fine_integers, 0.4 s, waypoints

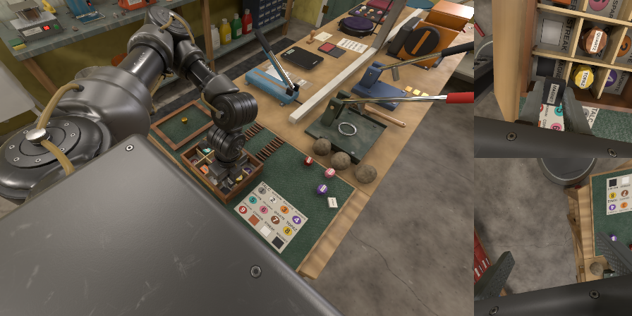R 325 -208 416, 0 0 -100, 0 100 0, 110. L 325 283 94, 0 0 -100, 100 -10 0, 25. Base. Head 42 55. Camera 103 49 685, 42 38 -82, 67 -74 0
32523,-20790,41570,1,31397,43,11000,32500,28300,9354,23233,21077,14,2533,0,0,0,7333,9647

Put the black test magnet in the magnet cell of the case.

32596,-20897,41525,3,31401,42,11000,31858,29185,8239,22737,21738,14,2150,-8,0,2,7326,9644
